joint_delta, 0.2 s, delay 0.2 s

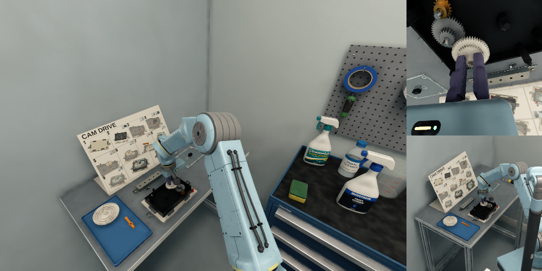R joints 6 45 22 90 -36 57 -13, 625 71 67, 0 0 -100, -36 93 -1, 11. Torso joints 523. Base. Camera 23 152 682, 79 -31 -53, -37 -93 0

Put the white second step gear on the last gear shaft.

R497512495504500481511489 B500500500
